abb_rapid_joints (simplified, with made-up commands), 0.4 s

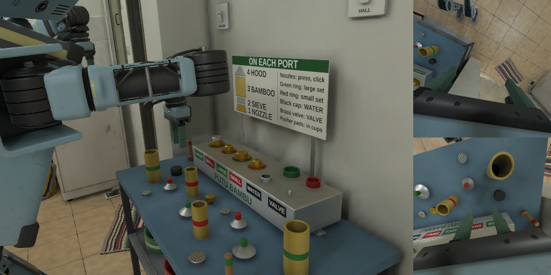R joints 117 24 -98 99 -90 83 -91, 485 -77 138, 1 0 -100, 24 97 0, 42. L joints 141 66 -85 124 -64 107 -117, 362 300 347, 0 0 -100, 0 100 0, 110. Torso joints 423. Base. Camera -90 -898 463, 61 73 -30, 75 -66 -7
T_ROB_R: MoveAbsJ [116.8,24.4,-97.6,99.4,-89.9,83.1,-91.3], v10, fine, tool0;
T_ROB_R: g_MoveTo 42.5;
T_ROB_L: MoveAbsJ [140.9,65.8,-84.8,124.0,-64.4,107.5,-117.4], v10, fine, tool0;
T_ROB_L: g_MoveTo 110.0;
Set_torso [423.4];
Set_base [0.0,0.0,0.0];

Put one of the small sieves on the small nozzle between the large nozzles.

T_ROB_R: MoveAbsJ [113.0,26.7,-101.2,121.2,-98.0,80.7,-70.8], v400, fine, tool0;
T_ROB_L: MoveAbsJ [141.0,65.8,-84.8,123.9,-64.4,107.6,-117.4], v10, fine, tool0;
Set_base [-0.1,-0.1,0.0];
